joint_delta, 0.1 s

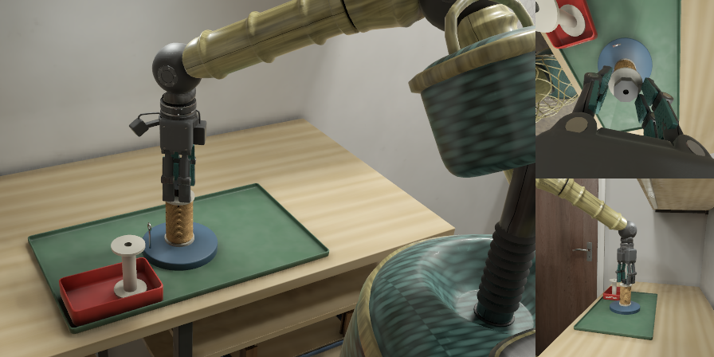R joints 141 -9 46 86 -25 -62 163, 681 231 150, 1 -1 -100, 95 -33 1, 50. Torso joints 448. Camera -429 436 805, 82 -28 -49, -29 -95 6

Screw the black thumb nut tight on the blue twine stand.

R468527543497437475301500
